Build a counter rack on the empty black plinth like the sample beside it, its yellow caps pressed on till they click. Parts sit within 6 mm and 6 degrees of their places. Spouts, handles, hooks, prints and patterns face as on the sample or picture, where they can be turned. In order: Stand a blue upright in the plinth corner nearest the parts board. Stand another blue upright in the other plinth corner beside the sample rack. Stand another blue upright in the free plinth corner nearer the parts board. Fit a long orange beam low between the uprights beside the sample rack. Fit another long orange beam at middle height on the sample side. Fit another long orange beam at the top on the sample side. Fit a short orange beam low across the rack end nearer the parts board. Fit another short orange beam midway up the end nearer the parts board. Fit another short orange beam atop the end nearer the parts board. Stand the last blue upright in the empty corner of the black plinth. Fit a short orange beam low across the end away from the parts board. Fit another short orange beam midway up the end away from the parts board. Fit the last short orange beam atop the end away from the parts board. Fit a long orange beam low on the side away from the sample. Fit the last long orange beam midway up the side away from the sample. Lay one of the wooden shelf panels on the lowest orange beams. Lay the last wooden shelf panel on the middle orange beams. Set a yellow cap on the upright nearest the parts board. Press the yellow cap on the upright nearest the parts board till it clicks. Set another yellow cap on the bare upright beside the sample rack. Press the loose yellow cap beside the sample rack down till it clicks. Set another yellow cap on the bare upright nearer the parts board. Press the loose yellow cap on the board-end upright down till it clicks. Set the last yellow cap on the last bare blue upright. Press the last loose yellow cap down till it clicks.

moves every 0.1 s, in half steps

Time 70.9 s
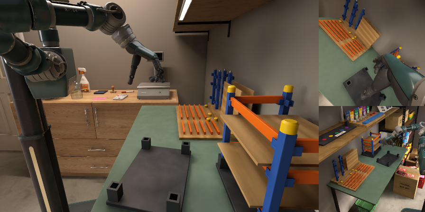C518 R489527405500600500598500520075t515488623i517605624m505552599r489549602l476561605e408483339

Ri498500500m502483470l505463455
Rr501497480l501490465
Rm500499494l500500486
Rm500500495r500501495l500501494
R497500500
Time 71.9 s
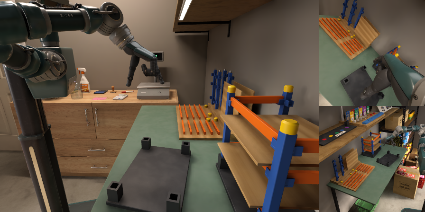C518 R488528399501600498598499521072t515488623i515606624m506543574r490540566l479539560e407490336

R494510479496494499500e507588480
R496514486496490499500e518590489
R498514496493486499500e528592495
R501512508493482499500e541592501
R504510520491480498500e552586513
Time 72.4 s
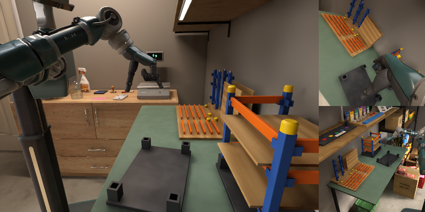C518 R488532397502600494595500532072t515488623i515606624m506543574r490540566l479539560e412513334

R508504531490478496500e560572523
R508498539487478497500e564558527
R506494542487478497500
R503492540488478495500
R502490534488482495500
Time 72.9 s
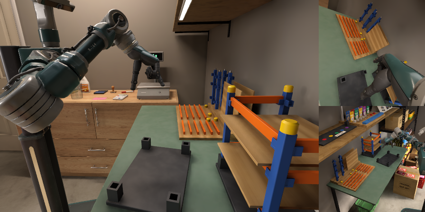C518 R490532406507599485586501550072t515488623i515606624m506543574r490540566l478539560e429528342

R500490527491486495500
R500490518494492498500
R498494509
hold
R497500503
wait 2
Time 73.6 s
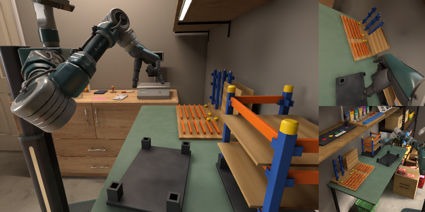C518 R491531408509598482584502554072t515488623i515606624m506543574r490540566l479539560e435530345

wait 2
R495496503
hold
R496498505
hold
R497498503
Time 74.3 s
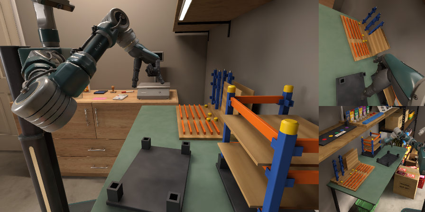C518 R490530409509598482584502554072t515488623i515606624m506543574r490540566l479539560e435530346

B501501500
B505507501
B512518503
B520531505
B527541506
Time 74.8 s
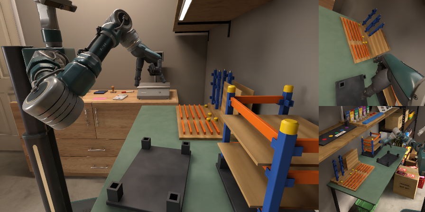C518 R493530416509598482584502555072t515488623i515606624m506543574r490540566l478539560e439530354

B532549507
B534553508
B535554508
B533552508
B530546507
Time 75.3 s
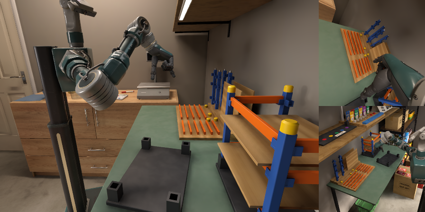C518 R506530450510598482582502557072t515488623i515606624m506543574r490540566l479539560e453530385

B524538506
B518527504
B510516502
hold
hold
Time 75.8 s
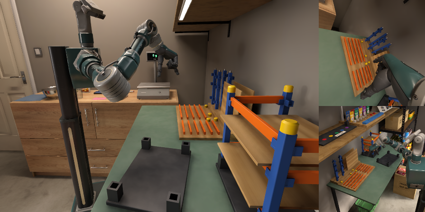C518 R511530467510598482581503558072t515488623i515606624m506543574r490540566l479539560e458529400

hold
hold
hold
hold
hold
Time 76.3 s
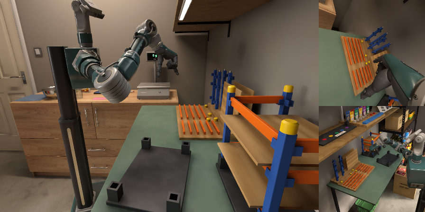C518 R511530466510598482581502558072t515488623i515606624m506543574r490540566l478539560e459530400

hold
hold
hold
R505500510498498499500t500502501i500498501
R515500519495496496500t500507502i500493502
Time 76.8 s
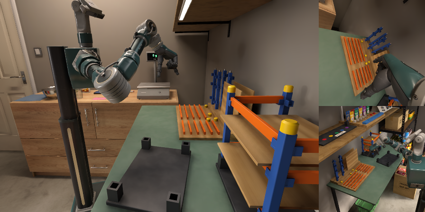C518 R511530466510598482581502559071t515488623i515605624m506543574r490540566l479539560e459530400

R531498535492492493500t500512501i500488501
R546496548489488491500t500513500i500489500
R563496562488482487500t500509500i500492499
R570496572486478485500t500505500i499491499
R573496574486478483500i499488500
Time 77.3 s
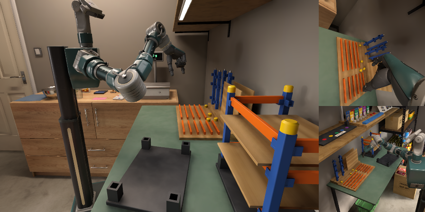C518 R525530478521595475573502568046t515504626i515588625m506543574r490540566l479539560e473533414

R573496574486478483500t500502498i500487500
R572496573489476482500t500508499i500487500
R572496573492474485500t500511500i500489500
R575492573493474486500t500512500i500495500
R576488571493472486500t500511500i500496500
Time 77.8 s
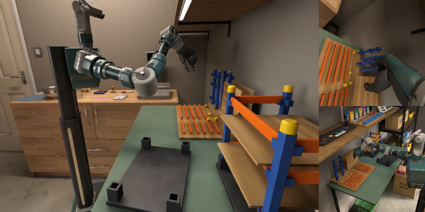C518 R546529497538588472557501582027t515514624i515570625m506543574r490540566l479539560e485532432

R576486571495470488500t500510500
R574484570496470489500t501503500i501494499
R574482570496472489500t502520495i504477493m500500498r500500498l500500498
R576482568496472489500t500503500i499500500m500501500r499500500l501500500
R576484568498470487500t501513497i501491497m500500499r500500499l500500499
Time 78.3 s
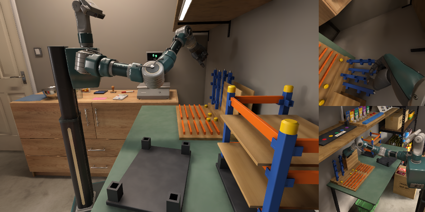C518 R567525515552583480534502594002t516532622i518556622m506543573r490540565l479539559e492527449

R573486566499470489500t499494502i498512503m500500501r500500501l500500501
R571490562499472489500m500500501
R568496559501474490500
R557508550499478492500
R542516540501482493500i499501500
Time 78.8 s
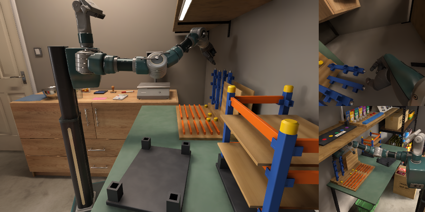C518 R585524531561578492511501599014t515527624i516567625m506544574r490540566l478539560e495519469

R524520524502490494500t500499500
R509518511503496497500
R500512503
hold
hold
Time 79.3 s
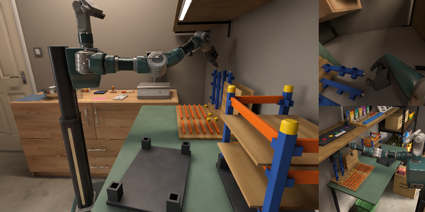C518 R589528534563577496506500600014t515526624i515567625m506544574r490540566l478539560e495519473

R496498502
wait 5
R494498500
hold
hold
hold
R497510500
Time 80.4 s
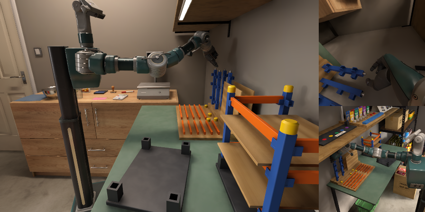C518 R589528534564577496506500600014t515526624i515567625m506544574r490540566l478539560e495519473

R497520500497500500500
R498532499
R497534500
R496534502
R496522502
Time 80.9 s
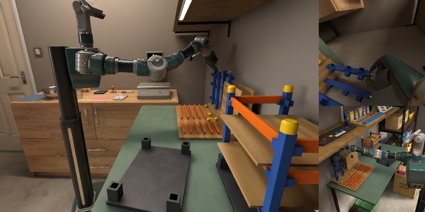C518 R590536534563577495506501600014t515526624i515567625m506544574r490540566l478539560e495524472

R496512502
hold
hold
Rt500502500i500498500
Rt500505500i500496500
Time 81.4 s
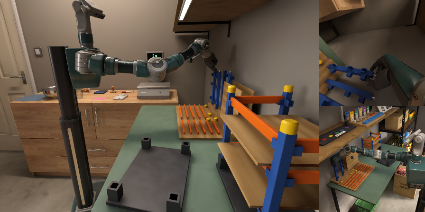C518 R589537534563577495506501600014t515526624i515567625m506544574r490540566l478539560e495525471

hold
Rt500504500i500496500
Rt500504500i500496500
Rt500498500i500496500
Rt500500499i500499500
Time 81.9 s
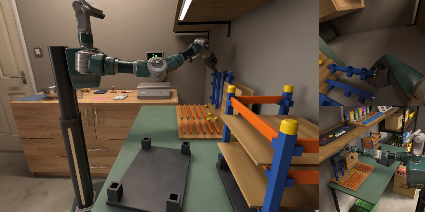C518 R590537534563577495506501600007t515531624i515562626m506544574r490540566l478539560e495525471

Rt501513496i502488496m500500499r500500499l501500499
Rt503527490i504477490m500500497r500500497l501500497
Rt504534485i506469484
Rm500500497r500500497l501500497
Rm500500497r500500497l501500498
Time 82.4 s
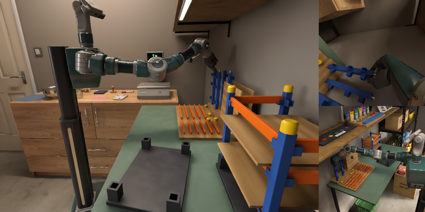C518 R590537534563577495506501600003t516534623i516560625m506544571r490540563l479539557e495525471

Ri506469484m500500497r500500497l500500498
Rm500500497r500500497l500500498
hold
R494496500m500500497r500501497l500501498
R496486502
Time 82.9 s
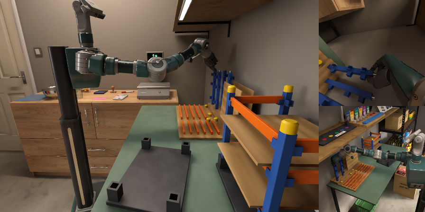C518 R589537534563577495506501600003t516534623i516560625m506544566r490540558l479540553e495525471

R496472502m500500497l500501498
R496450502
R493436499m500501498r500501499l500501499
R482438487
R467456468500502500500
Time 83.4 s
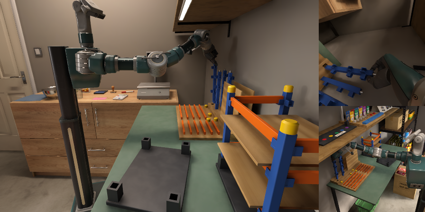C518 R588525532563577495506501600004t516534623i516560625m506545563r490541557l478541551e495518472

R451474444502506501500m500500499r499501499e498522429
R440484429502508501500e491530407
R429494420502508501500
R426500417502508504500
R424506413502508504500
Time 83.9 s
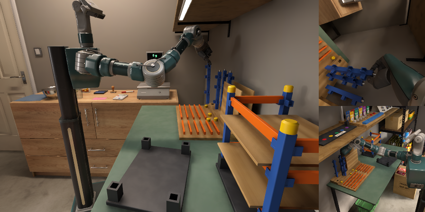C518 R572522512562578492513500599004t516534623i516560625m507545563r490542556l478541551e492526449

R426506412503508503500
R427506407503506503500
R431504406503504505500
R434504403503504505500
R438504401503502505500
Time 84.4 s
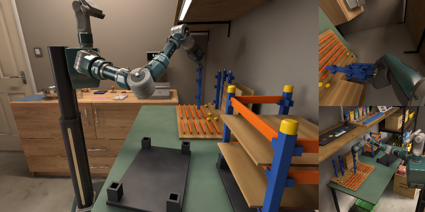C518 R554524488560580492518497598004t516534623i516560625m507545563r490542556l478541551e480533424

R440504398505500504500
R444504396505496504500
R447502393505496504500
R451502391503496505500
R454502391503494505500
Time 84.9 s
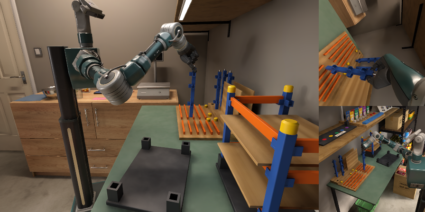C518 R541525460557582497515494599004t515534623i516560625m507545563r490542556l478541551e460532401

R456500393505494504500e396448428
R459498398506496505500e392424435
R465496406505496507500
R472494407505498507500e406374468
R480488398508502507500e428396485
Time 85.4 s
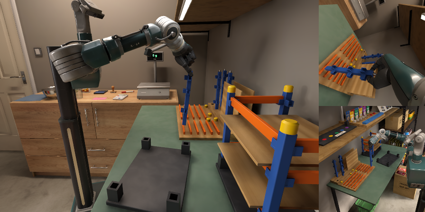C518 R533525437554584502511490599004t515534623i516560625m507545563r490542556l478541551e434509387

R485484386509506505500e447440494
R491486386508508507500e470474498
R492486387506510505500
R492484390505510504500
R491484397502510504500
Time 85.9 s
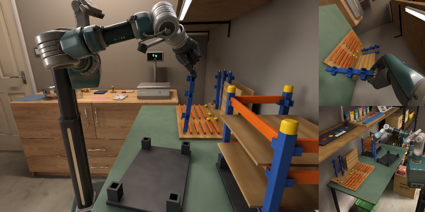C518 R530521404552586504520483597004t515534623i516560625m507545563r490542556l478541551e425500386

R492488408502510504500
R492494424502508501500
R494498439502506501500
R494502461502506501500
R496506478
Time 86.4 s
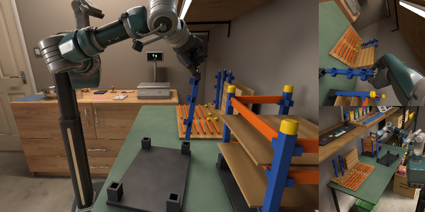C518 R530521387550586503526482595004t514534623i516560625m507545563r490542556l478541551e427503386

R494504492
R494502500
hold
hold
hold
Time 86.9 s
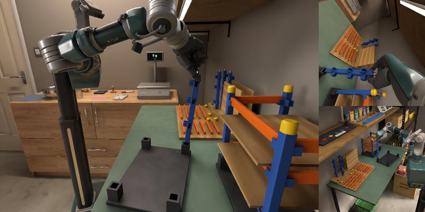C518 R529522387550586502526482595004t514534623i516560625m507545563r490542556l478541551e427503386

hold
Rt506531486r500501500
hold
hold
hold
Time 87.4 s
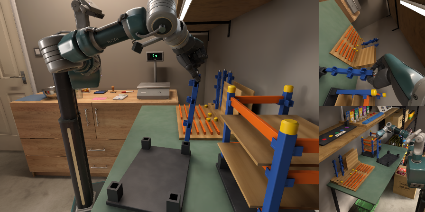C518 R529522387550586502526482595004t515534624i516560625m507545563r490543556l478541551e427503386

hold
R496498502
R497502500502500501500
R496504499503502505500
R496508499505502507500
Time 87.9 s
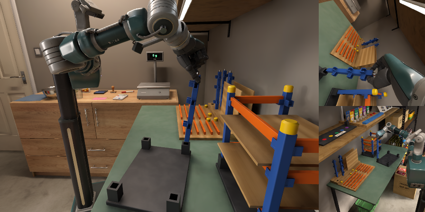C518 R529523386548588503528481594004t515534624i516560625m507545563r490543556l478541551e428503386

R496506499505502504500
R496506499503500503500
R498502496
R501504493
R505504488
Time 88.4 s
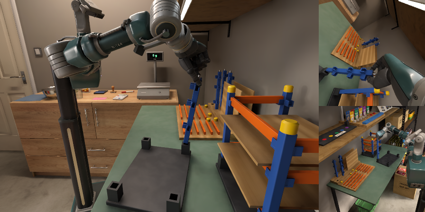C518 R530525384547588505528480594004t515534624i516560625m507545563r490543556l478541551e431506386

R503504487
R502506491
R498504496
hold
hold
hold
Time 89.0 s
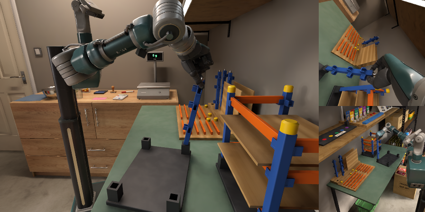C518 R532526382547588505528480594004t516534624i516560625m507545563r490543556l478541551e435511387

hold
R495500503
hold
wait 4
R492498506
hold
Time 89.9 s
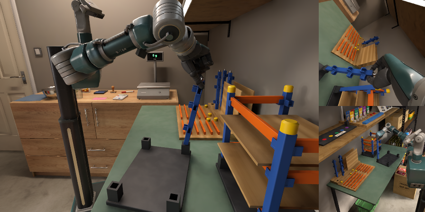C518 R531526382547588505528480594004t516534624i516560625m507545563r490543556l478541551e435511387

hold
hold
hold
R490494515495500496500e474456496
R482496527492500493500e447416497
R471494536487502491500e435418499
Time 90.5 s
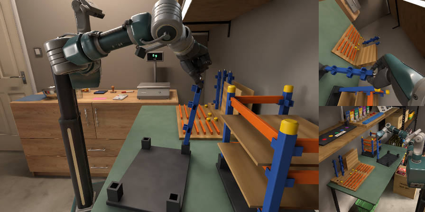C518 R531526384548587502527482595004t516534624i516560625m507545563r490543556l478541551e428501386

R469496542484502488500e442458497
R470498543481500489500e442482497
R473504543482500490500e449488498
R476508537485500490500
R479512530488500492500
